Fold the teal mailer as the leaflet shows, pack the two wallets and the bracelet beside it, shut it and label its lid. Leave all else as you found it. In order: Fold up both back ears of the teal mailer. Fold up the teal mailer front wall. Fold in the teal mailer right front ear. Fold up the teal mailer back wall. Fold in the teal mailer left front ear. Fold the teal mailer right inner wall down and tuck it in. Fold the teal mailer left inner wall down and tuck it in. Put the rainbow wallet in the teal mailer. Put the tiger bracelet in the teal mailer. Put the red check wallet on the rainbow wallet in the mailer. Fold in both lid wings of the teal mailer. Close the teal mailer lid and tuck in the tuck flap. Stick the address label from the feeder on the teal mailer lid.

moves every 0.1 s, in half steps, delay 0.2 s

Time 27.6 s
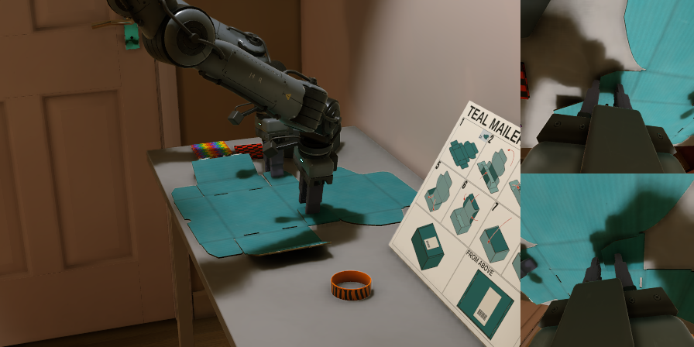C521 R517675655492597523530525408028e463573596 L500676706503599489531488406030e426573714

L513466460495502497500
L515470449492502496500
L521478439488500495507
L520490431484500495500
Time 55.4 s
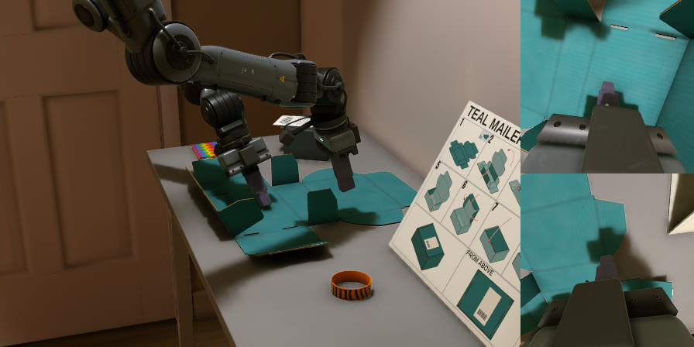C521 R536662645523597508531500405000e458578585 L495676661539587471413526459000e409580715

R492544496
R486532494
R481508491
R478490490501500497500
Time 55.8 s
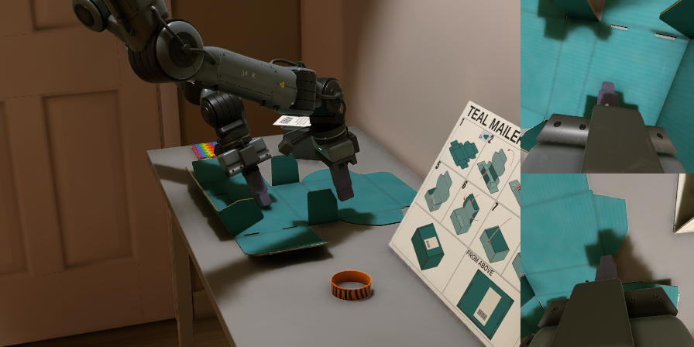C521 R534668644523597508531500405000e458578586 L495676661539587471413526459000e409580715

R474482489501500496500
R467478487501500496500
R460476485501500497500
R450480482501500497500
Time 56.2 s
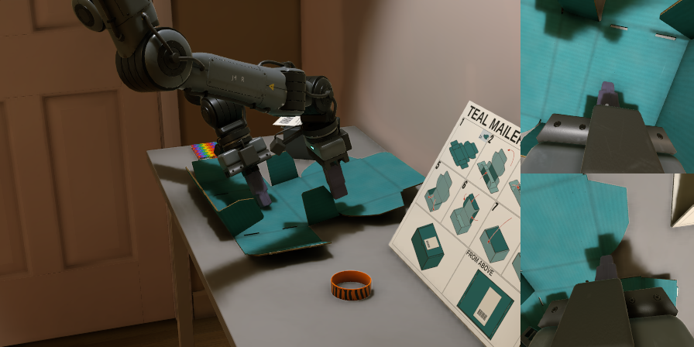C521 R531663643527596509531501405000e452581580 L495676661539587471413526459000e409580715

R438490477499500496500e460512445
R432502475499498496500e464508444
R429512474499498498500
R432520475499500498500
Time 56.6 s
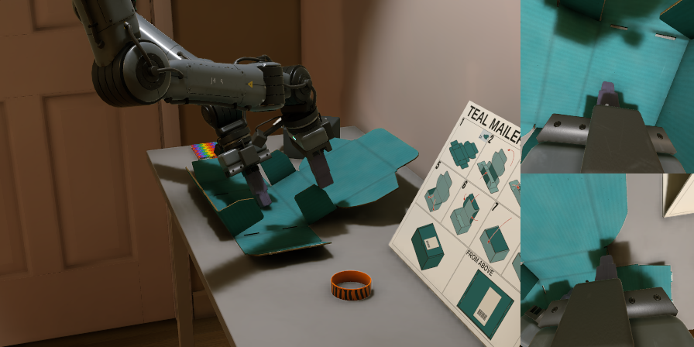C521 R522657640533594511531501405000e445583569 L495676661539588471412526459000e409580715

R438528477499500498500
R452532481
R466534484498500501500
R480532490
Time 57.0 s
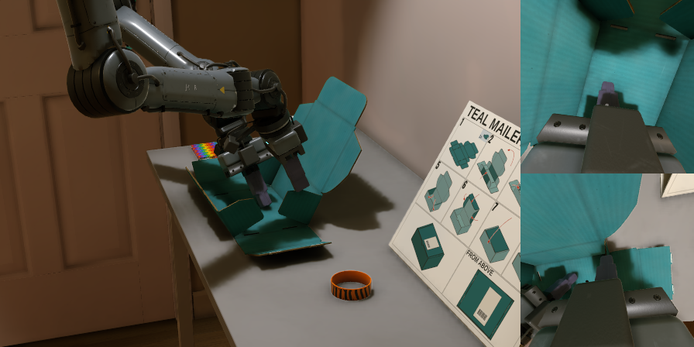C521 R511658637535593513531501405000e438583560 L495676661539587471413526459000e409580715

R489530493
R501526496499500498500 L489518497
R505526496
hold
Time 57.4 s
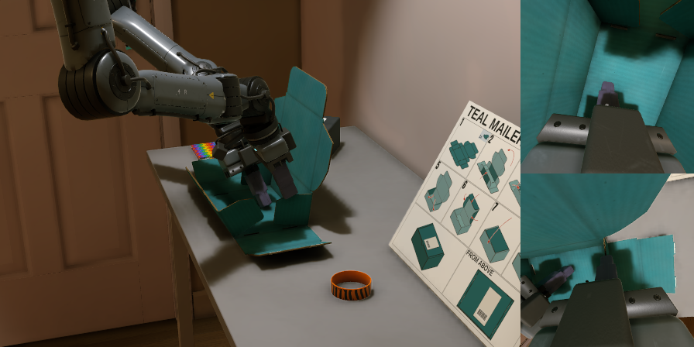C521 R507661636535593512531501405000e437583559 L495676661540587472413526459000e409580715

R510524497
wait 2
R507522496
R505522494
R502522493501500496500
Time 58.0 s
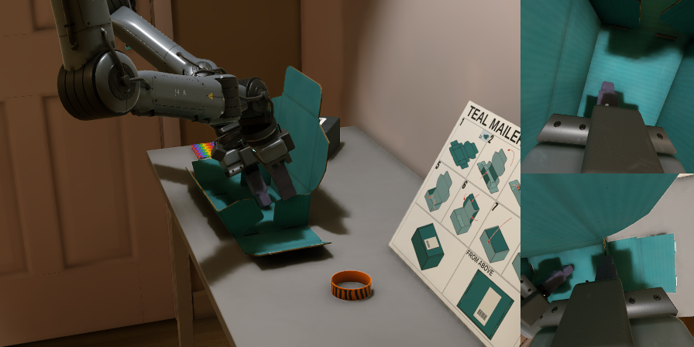C521 R507661636534593512531501405000e437583559 L495676661540587472413526459000e409580716

R500522492
R500520494499502496500
hold
hold
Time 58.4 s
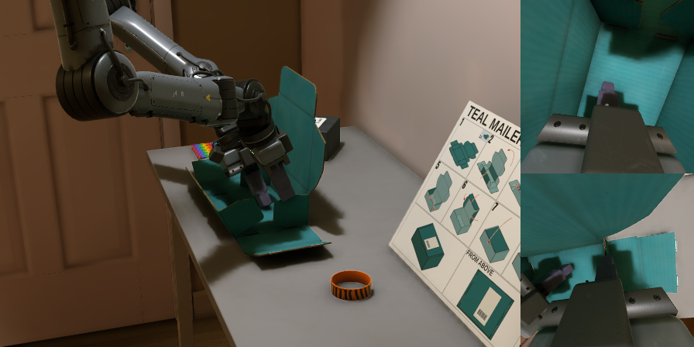C521 R506662635536592513531501405000e436583557 L495676661539587472413526459000e409580716

hold
L489486499
L489452499499500504540
L489422504501500502540
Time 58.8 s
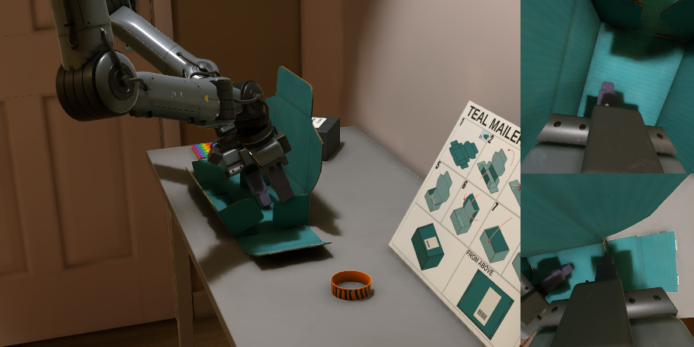C521 R506662635536592513531501405000e436583557 L495676661539587472413526459000e408580716

L484414509503500503540
R507516496 L452438521507502510540
R507516496 L424466530511504515540
L402486541514504517540
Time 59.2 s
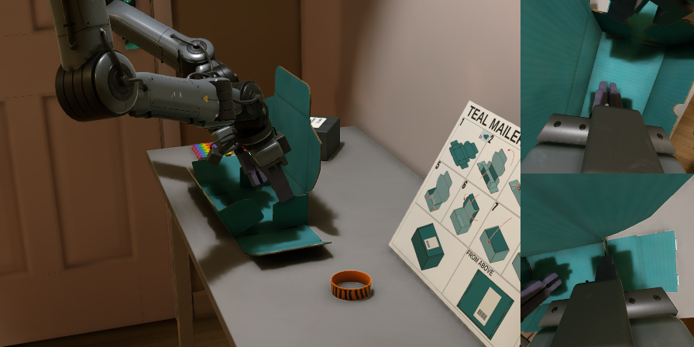C521 R506662635536592513531501405000e436583557 L491660662536589473412524460021e402578725

L396492543514502519540
L392496544515502521538
L394496544515504521500
L393496546517504520500
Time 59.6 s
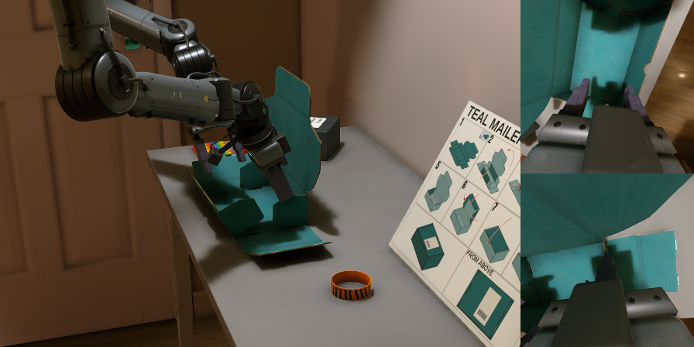C521 R506662635537592513531501405000e436583557 L469657670524595481408516464078e390576732

L392498544517504520500
L396502543515502521500
L406508540514502519500
L430526532511502513500
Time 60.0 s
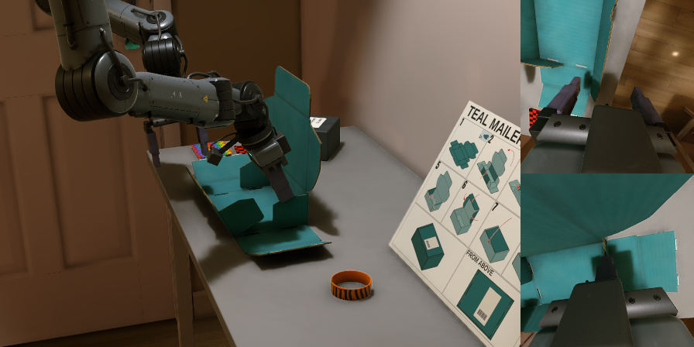C521 R506662635537592513531501405000e436583557 L446656680509599492406506468094e379574736

L455544523507502510500
L480550510
L497548503
L503528503
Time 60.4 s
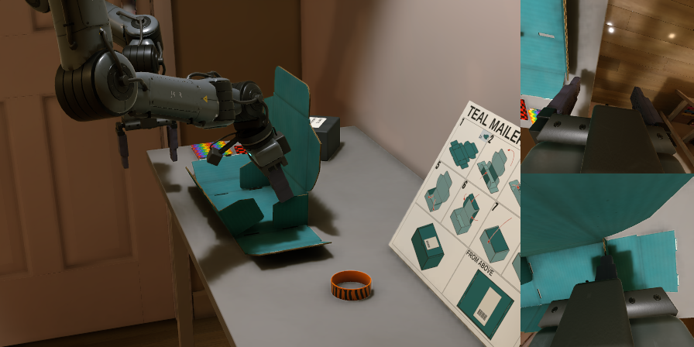C521 R505662635537592513531501405000e436583557 L432663685500600499405499469094e376572738

L504508501
hold
hold
hold
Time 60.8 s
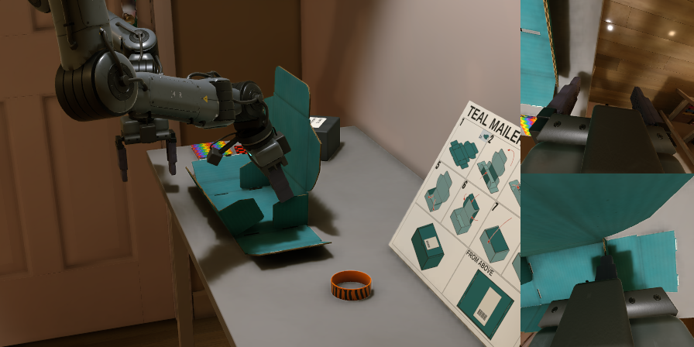C521 R505662635537592513531501405000e436583557 L432668686500600499405499469094e377572738

hold
L501500502
hold
hold
L503500501
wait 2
L536500508
L569500514
L578498507
L566500496
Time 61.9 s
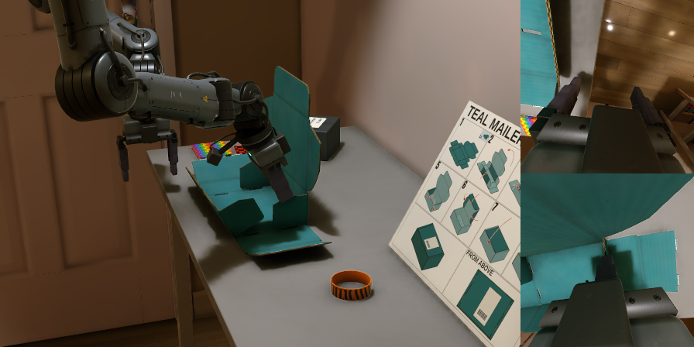C521 R505662635536592513531501405000e436583557 L437668687500600499405499469094e382574736

L553502483
L546500473
L542498466
L539498463
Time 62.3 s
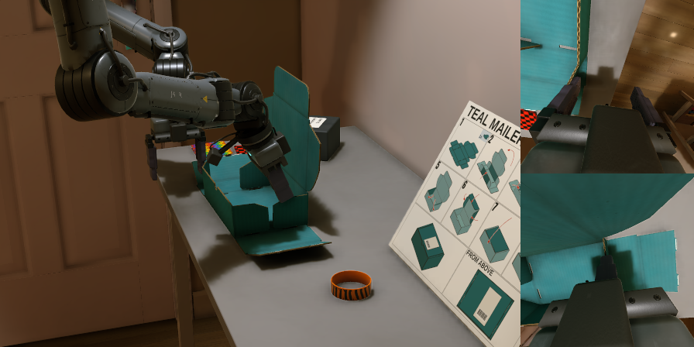C521 R505662635537592513531501405000e436583557 L450668686499600499405499469094e390577730

L523500459
L510500459500500500460
L508500466500500500460
L514500479500500500460
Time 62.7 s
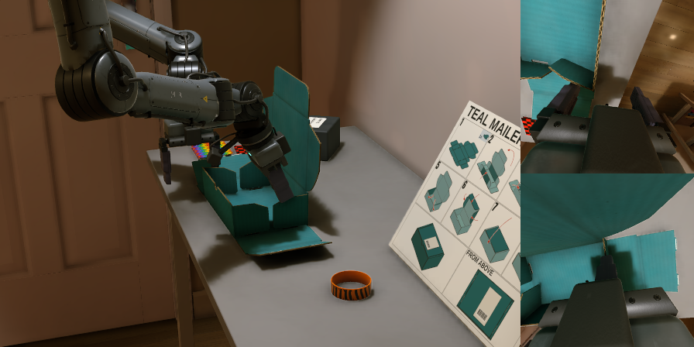C521 R506662635537592513531501405000e437583557 L456668678499600499405499469094e396580723

L518500484
L517500486
L514500491
L510498497
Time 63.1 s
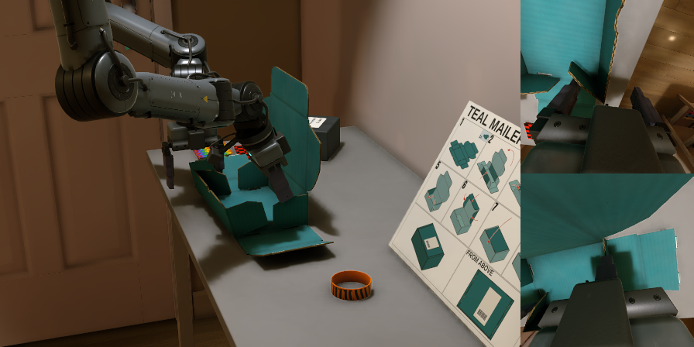C521 R505662635537592513531501405000e437583557 L459668673499600499405499468094e399581720

L508500498
L508500498500500500460
L506500498500500500460
L506500500500500500460
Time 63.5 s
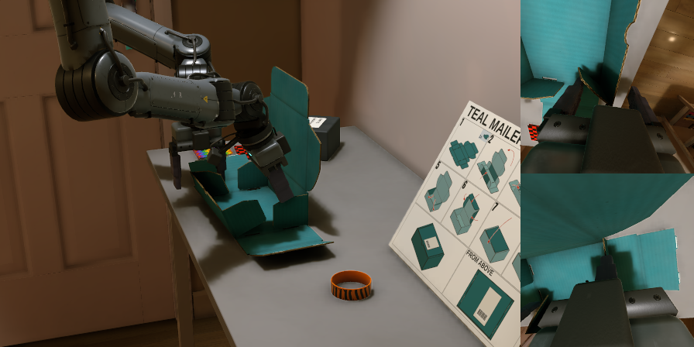C521 R506662635537592513531501405000e437583557 L461668671499600499405499468069e400581719

L504500501500500500462
hold
hold
L503500501500500500518
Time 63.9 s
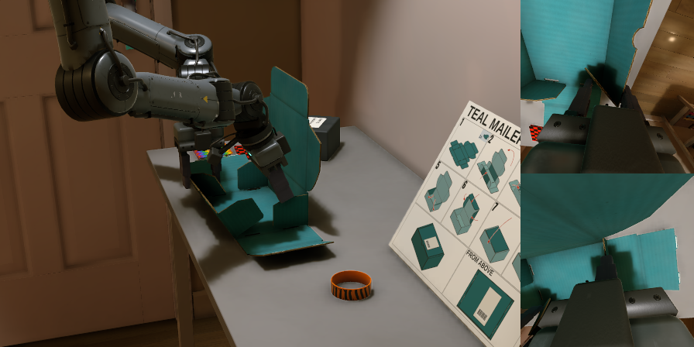C521 R505662635537592513531501405000e437583557 L462668671499600499405499468039e401581718

L501498504
L500494506
L500490506
L500488506
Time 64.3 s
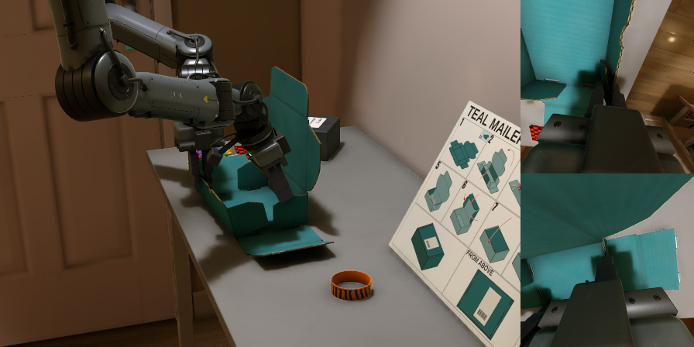C521 R506662635537592513531501405000e437583557 L462667672499600499405499468016e400581718

L499472504
L501454504e496504493
L503448503e497506482
L504452507
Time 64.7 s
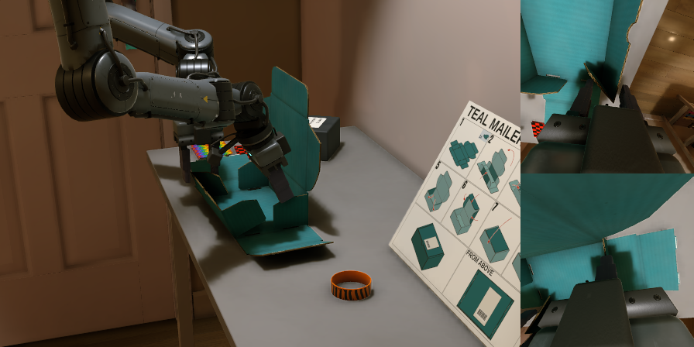C521 R506662635537592513531501405000e437583557 L461663673499600499405499468050e399581718

L501470504
hold
L503500501
hold
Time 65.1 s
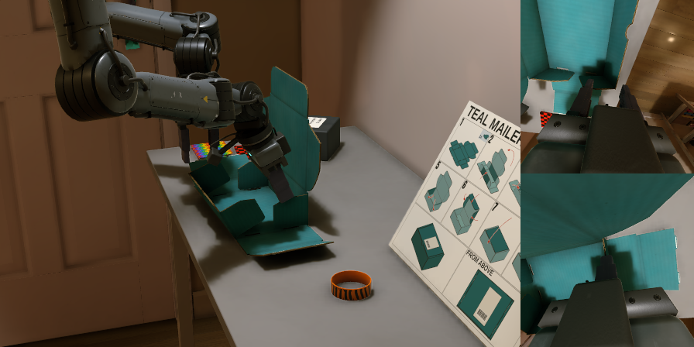C521 R506662635537592513531501405000e436583557 L462654673500600499405499468050e398582714

hold
hold
hold
L515502514500500500509
